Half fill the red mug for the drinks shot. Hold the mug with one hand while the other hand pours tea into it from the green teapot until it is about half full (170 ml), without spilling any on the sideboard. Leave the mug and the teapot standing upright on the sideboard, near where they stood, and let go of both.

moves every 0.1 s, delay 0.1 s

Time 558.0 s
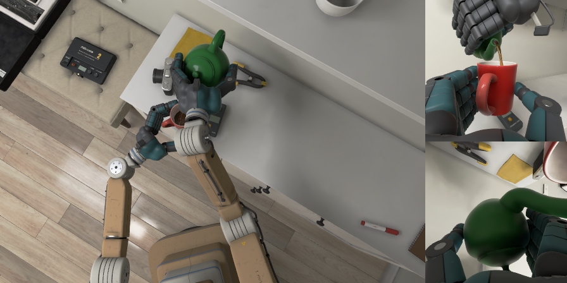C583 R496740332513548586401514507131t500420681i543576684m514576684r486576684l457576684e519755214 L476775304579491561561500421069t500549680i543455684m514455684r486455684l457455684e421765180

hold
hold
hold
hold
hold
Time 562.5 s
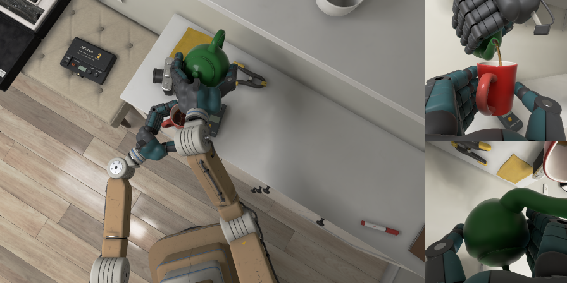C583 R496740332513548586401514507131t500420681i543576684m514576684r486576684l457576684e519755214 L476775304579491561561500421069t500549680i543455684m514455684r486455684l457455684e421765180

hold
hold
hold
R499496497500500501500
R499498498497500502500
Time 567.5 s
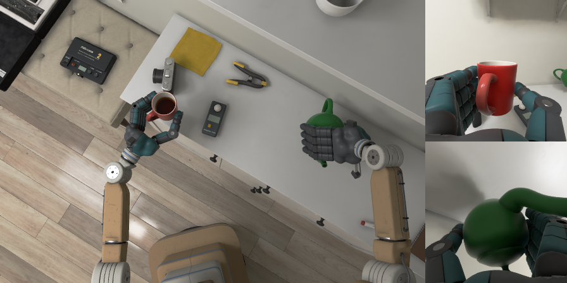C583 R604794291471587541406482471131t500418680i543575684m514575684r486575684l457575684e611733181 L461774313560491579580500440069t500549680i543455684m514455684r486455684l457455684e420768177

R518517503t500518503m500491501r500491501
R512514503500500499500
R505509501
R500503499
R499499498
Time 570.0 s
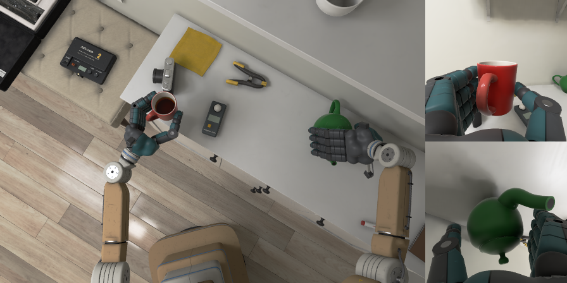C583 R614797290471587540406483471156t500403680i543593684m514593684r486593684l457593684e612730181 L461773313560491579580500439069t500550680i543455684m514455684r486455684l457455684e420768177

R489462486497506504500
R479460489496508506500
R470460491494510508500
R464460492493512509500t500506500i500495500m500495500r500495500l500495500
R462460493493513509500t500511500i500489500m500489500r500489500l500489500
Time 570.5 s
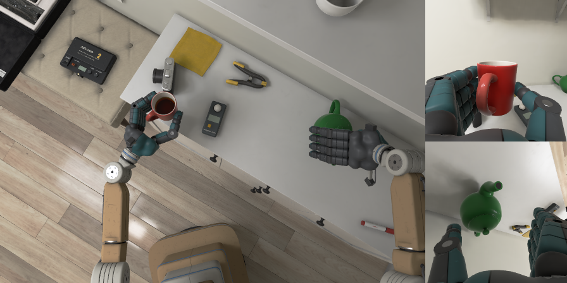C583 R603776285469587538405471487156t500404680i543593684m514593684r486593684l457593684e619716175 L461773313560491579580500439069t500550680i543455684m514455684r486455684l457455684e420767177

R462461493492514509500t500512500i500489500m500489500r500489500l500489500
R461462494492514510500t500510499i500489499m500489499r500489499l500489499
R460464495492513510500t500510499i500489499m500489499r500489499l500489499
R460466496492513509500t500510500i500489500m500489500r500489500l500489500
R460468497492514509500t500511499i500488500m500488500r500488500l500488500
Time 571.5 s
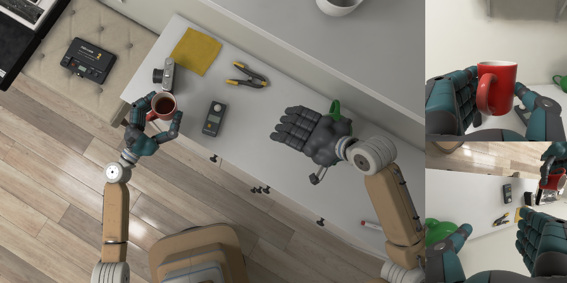C583 R559743284459585532430448549102t500433681i543561683m514561683r486561683l457561683e613714189 L461774313560491579580500440069t500550680i543455684m514455684r486455684l457455684e420768177

R460482502491514508500t500505500
R460483503491514508500t500502500
R460485503491514508500t500507500i500497500m500497500r500497500l500497500
R461488504491514507500t500501500i500499500m500499500r500499500l500499500
R461490505491514507500t500505500i500497500m500497500r500497500l500497500
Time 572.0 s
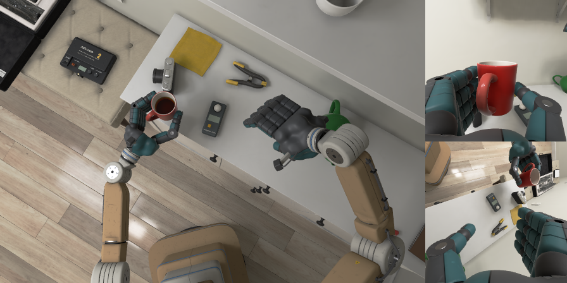C583 R537734287455584529455450574092t500440680i543557683m514557683r486557683l457557683e597725207 L461774313560491579580500440069t500550680i543455684m514455684r486455684l457455684e420768177

R461491506491514507500t500499500i500501500m500501500r500501500l500501500
R461494507491514507500
R461496508491514507500i500501500m500501500r500501500l500501500
R461498509491514506500t500499500
R461499510490514506500
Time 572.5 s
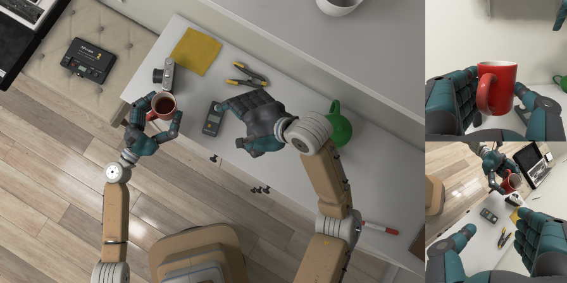C583 R516732292451583527485462591092t500440680i543557683m514557683r486557683l457557683e576732220 L461774313560491579580500440069t500550680i543455684m514455684r486455684l457455684e420768177

R461502510490514506500
R462504511491515506500
R462506512491515506500
R462507513491514506500
R463510514491514505500
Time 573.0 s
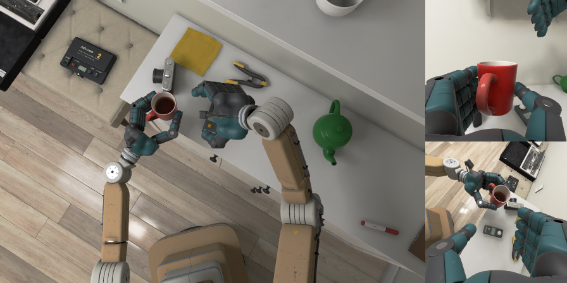C583 R494735300448582524515481597092t500440680i543557683m514557683r486557683l457557683e553735227 L461774313560491579580500440069t500550680i543455684m514455684r486455684l457455684e420768177

R464511514491514505500
R468510512492512504500
R476509510494510503500
R484506506496507502500
R492502503499504502500
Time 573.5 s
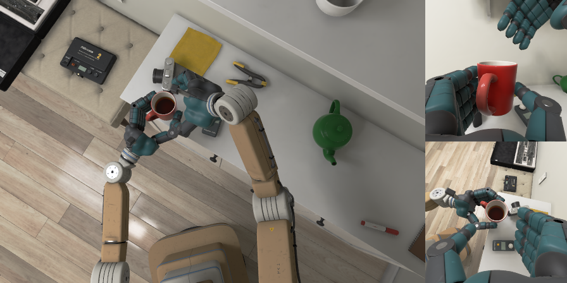C583 R477742307447582522537499593092t500440680i543557683m514557683r486557683l457557683e538734230 L461774313560491579580500440069t500550680i543455684m514455684r486455684l457455684e420768177

R497499500
hold
hold
R499498499500500500500
hold
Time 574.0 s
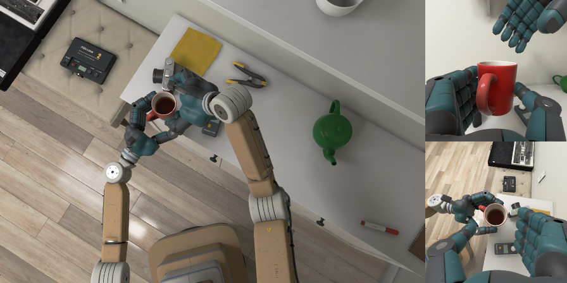C583 R476743308447582523539500592092t500440680i543557683m514557683r486557683l457557683e538735230 L461774313560491579580500440069t500550680i543455684m514455684r486455684l457455684e420768177

hold
R497501499
R495506500
R492512501
R488517502
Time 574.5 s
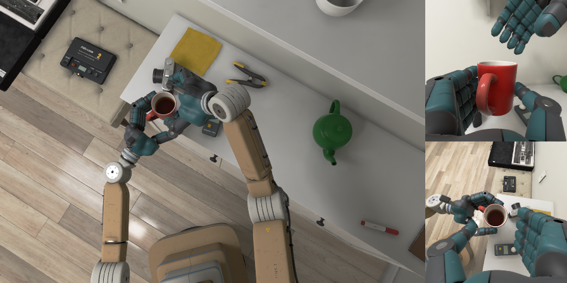C583 R474745309447582522539500592092t500440680i543557683m514557683r486557683l457557683e536736229 L461773313560491579580500440069t500550680i543455684m514455684r486455684l457455684e420768177

R485522503
R484524504
R484522504
R486519504
R489515502
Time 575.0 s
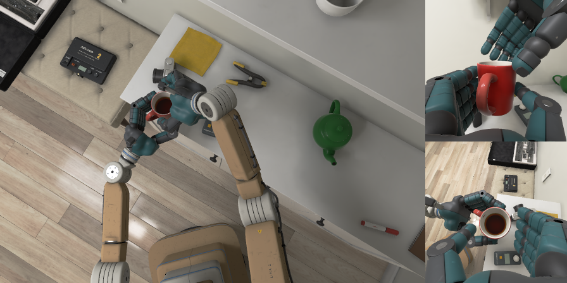C583 R466758312447582522539501592092t500440680i543557683m514557683r486557683l457557683e529739227 L461774313560491579580500440069t500550680i543455684m514455684r486455684l457455684e421768177

R492510501
R495505499
R497501499
hold
R499498498
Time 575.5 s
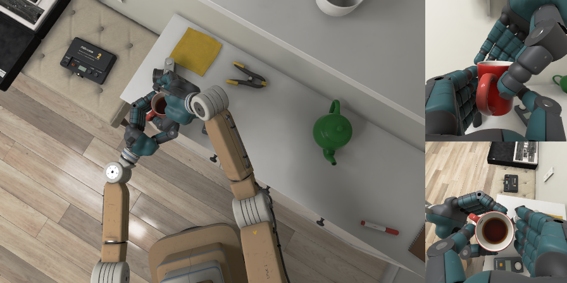C583 R463763314447582522539500592092t500440680i543557683m514557683r486557683l457557683e527740227 L461774313560491579580500440069t500550680i543455684m514455684r486455684l457455684e421768177

Rt500503500i500497500m500497500r500497500l500497500
Rt500508500i500491500m500491500r500491500l500491500
Rt500512500i500488500m500488500r500488500l500488500
Rt500512500i500488500m500488500r500488500l500488500
Rt500499500i500488500m500488500r500488500l500488500
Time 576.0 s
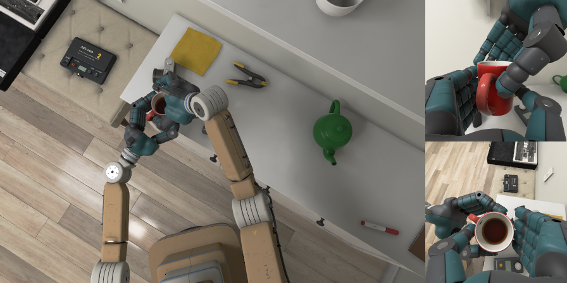C583 R463763314447582522539500592077t500446681i543548683m514548683r486548683l457548683e527740227 L461774313560491579580500440069t500550680i543455684m514455684r486455684l457455684e421768177

Rt500503500i500501500m500501500r500501500l500501500
Rt500511499i500500499m500501500r500501500l500500499
Rt500521497i500498499m500500499r500500499l500498499
Rt500521497m500496499r500496499
Rt500521497i500492499m500491499r500491499l500492499
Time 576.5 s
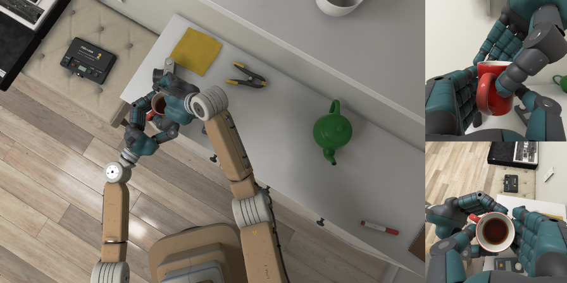C583 R463763313447582522539500592072t500449680i543546683m514546683r486546683l457546683e527740226 L461773313560492579580500440069t500550680i543455684m514455684r486455684l457455684e421768177

Ri500491499m500490499r500490499l500491499
hold
hold
Lt500491499i500505499m500505499r500506498l500504499
Lt500500499i500501500m500501500r500501500l500501500
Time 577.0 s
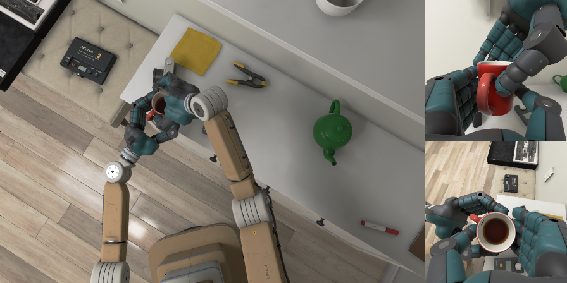C583 R463763313447582522539500592071t500449680i543546683m514546683r486546683l457546683e527740226 L461773313560492579580500440069t500550680i543455684m514455684r486455684l457455684e421768177

Lt500501500i500499500m500499500r500499500l500499500
Lt500501500i500498500m500498500r500498500l500498500
Lt500501500i500497500m500497500r500498500l500498500
Lt500502500i500497500m500497500r500497500l500497500
Lt500508500i500490500m500491500r500492500l500492500
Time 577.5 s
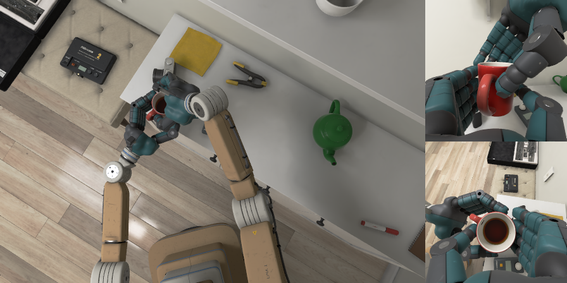C583 R463763314447582522539500592071t500449680i543546683m514546683r486546683l457546683e527740226 L461773313560491579580500440074t500552680i543453684m514453684r486453684l457453684e421768177

Lt500509500m500492500
Lt500507500i500494500
Lt500502500m500498500
L499498496t500503500i500496500m500496500r500496500l500496500
L497498493
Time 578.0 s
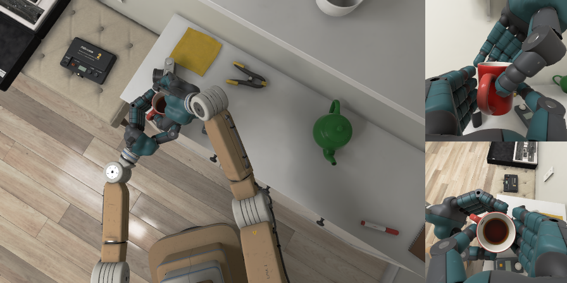C583 R463763314447582522539500592071t500449680i543546683m514546683r486546683l457546683e527740227 L461773313560491579580500440089t500559680i543445684m514445684r486445684l457445684e420768176

L493498489t500502500i500497500m500497500
L490499484r500499500l500499500
R500497497 L485500478
R502498497 L481500471
R507501497 L479501469
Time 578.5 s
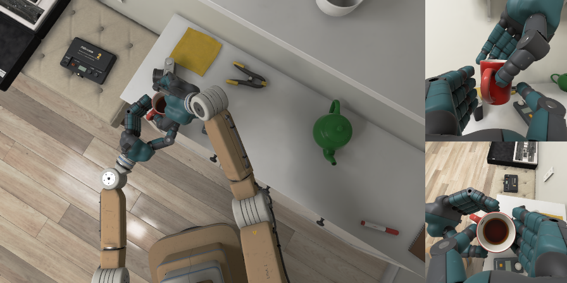C583 R463763314447582522539500592071t500449680i543546683m514546683r486546683l457546683e528740226 L455774305560492580580500440093t500561680i543442684m514442684r486442684l457442684e418775167

R514503497500499500500 L479501470
R523507496500498500500 L483500474
R531510495500498500500 L487500479
R538514494500497500500 L492499486
R543515493500496500500 L496498492
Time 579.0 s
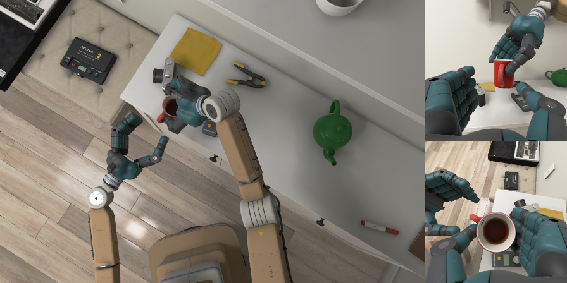C583 R475768312446582521536500593071t500449680i543546683m514546683r486546683l457546683e538745224 L445776292560492580580500440093t500561680i543442684m514442684r486442684l457442684e415780155

R547516493500496500500 L498498496
R548515493500497500500
R547515493500497500500
R547515493500496500500 L499498498
R546516493500496500500
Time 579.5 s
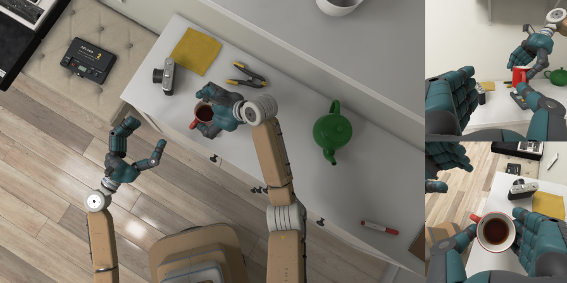C583 R501779308445582517530500596071t500449680i543546683m514546683r486546683l457546683e558749218 L445776291560491579580500440093t500561680i543442684m514442684r486442684l457442684e414781155

R546517493500497500500
R545519493500497500500
R543521494500496500500
R539523494500495499500
R532524494500496499500
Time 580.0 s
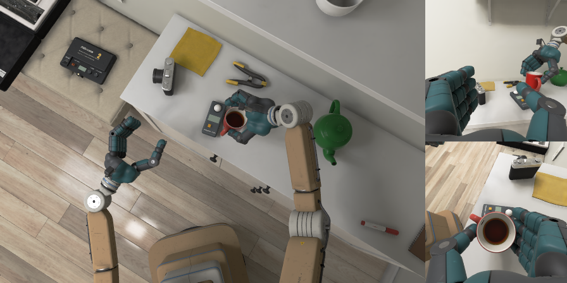C583 R527791305443581513522500598071t500449680i543546683m514546683r486546683l457546683e570748213 L445776291560491579580500440093t500561680i543442684m514442684r486442684l457442684e414781155

R523522495500497500500
R516519496500497500500
R510513498500498499500
R504507498
R501502498
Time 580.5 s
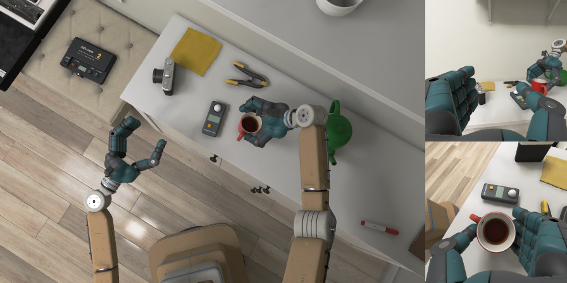C583 R537803304442581509516500599071t500449680i543546683m514546683r486546683l457546683e571747214 L445776291560491579580500440093t500561680i543442684m514442684r486442684l457442684e414781155

R501501497
hold
hold
hold
hold
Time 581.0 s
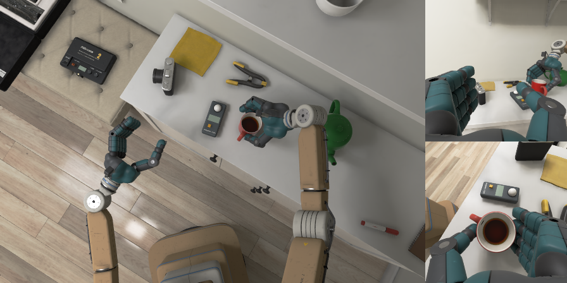C583 R537803304443581509516500599071t500449680i543546683m514546683r486546683l457546683e571747214 L444776291560491579580500440093t500561680i543442684m514442684r486442684l457442684e414780155

Rt500510499i500496500m500495500r500495500l500496500
Rt500499500i500501500m500501500r500500501l500501500
Rr500501500
Rt500499500i500502500m500502500r500502500l500502500
Rt500499500i500502500m500502500r500502500l500502500
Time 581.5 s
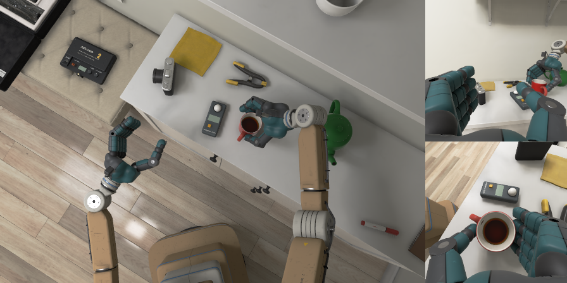C583 R537804304443582509516500599074t500447680i543547684m514547684r486547684l457547684e571747214 L445776291560491579580500440093t500561680i543442684m514442684r486442684l457442684e414780155

Rt500498500i500503500m500503500r500503500l500503500
Rt500492500i500508500m500508500r500509500l500508500
Rt500491500i500508500m500508500r500508500l500508500
Rt500494500
Rt500498500
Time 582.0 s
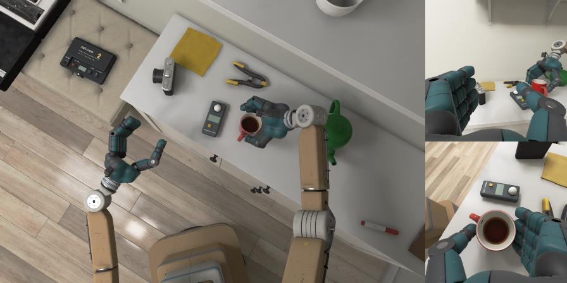C583 R537804304443582509516500599088t500441680i543555684m514555684r486555684l457555684e571747214 L445776291560491579580500440093t500561680i543442684m514442684r486442684l457442684e414780155

hold
hold
R500496498t500495500i500506500m500506500r500506500l500506500
R502493498t500494500
R505489497
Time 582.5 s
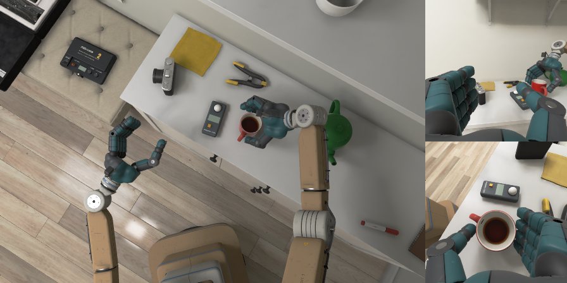C583 R537804304443582509516500599094t500439680i543559684m514559684r486559684l457559684e571747214 L445776291560491579580500440093t500561680i543442684m514442684r486442684l457442684e414780155

R509484496
R513477496
R516470496i500501500m500501500r500501500l500501500
R518465495
R518462495
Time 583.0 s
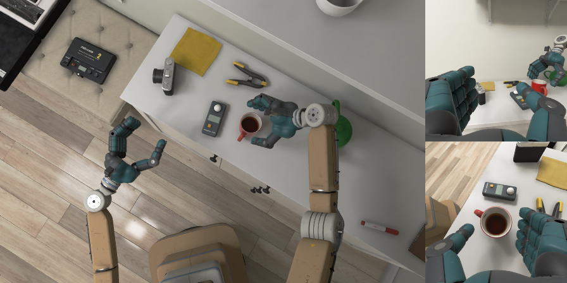C583 R545792302443582509516500599101t500435680i543562684m514562684r486562684l457562684e579742212 L445776291560491579580500439093t500561680i543442684m514442684r486442684l457442684e414780155

R518462496
R516463496
R513469496500499500500
R509477497
R505486497
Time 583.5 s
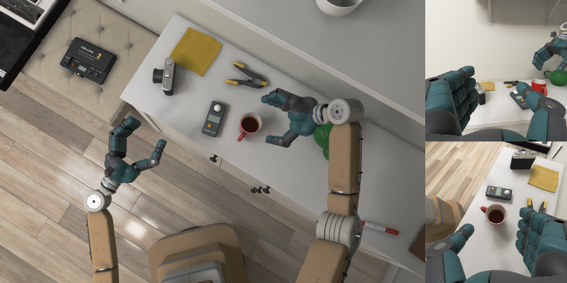C583 R554774301443582509516500599101t500435680i543562684m514562684r486562684l457562684e586734212 L445776291560491579580500439093t500561680i543442684m514442684r486442684l457442684e414780155

R502493498
R500496498
hold
hold
hold
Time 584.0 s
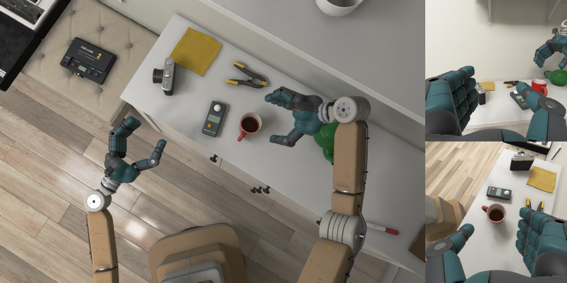C583 R555772301443582509516500599101t500435680i543562684m514562684r486562684l457562684e586733213 L445776291560491579580500440093t500561680i543442684m514442684r486442684l457442684e414780155

hold
hold
R499499498
hold
hold
